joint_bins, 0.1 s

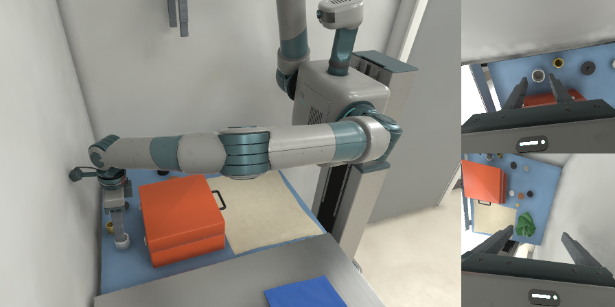R joints 166 -17 146 82 22 95 146, 503 -278 514, 0 0 -100, 9 -100 0, 128. L joints 104 14 -119 62 -69 71 -138, 781 128 73, 9 0 -100, 0 -100 0, 56. Torso joints 656. Base. Camera 673 789 749, -26 -78 -57, -95 31 2

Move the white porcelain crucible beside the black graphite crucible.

128 128 128 128 128 128 128 255 127 128 128 128 128 128 128 112 128 128 128 128
